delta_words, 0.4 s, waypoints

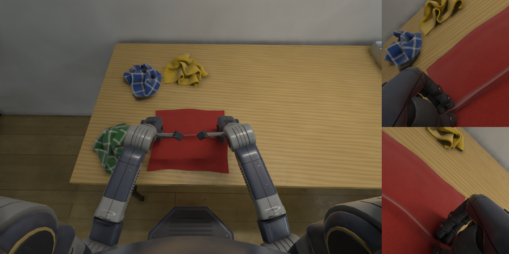R 118 667 344, 0 100 0, -1 0 100, 10, tips 15 24 124, 21 49 125, 5 49 125, -13 47 122, -28 49 109. L -124 666 341, 0 100 1, 1 1 -100, 4, tips 15 -34 125, 21 -53 126, 4 -52 126, -13 -48 122, -28 -49 110. Base. Head 0 60. Camera 1483, 0 87 50, 100 0 0

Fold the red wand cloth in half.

R down 5 near 2 tipaway 0 close 10t504540485i498482492m500491495r500499500l500500500 L left 1 down 5 near 2 tipnear 1 close 4t504465485i498520491m501510495r500501500l500501500 B500500500 E500500
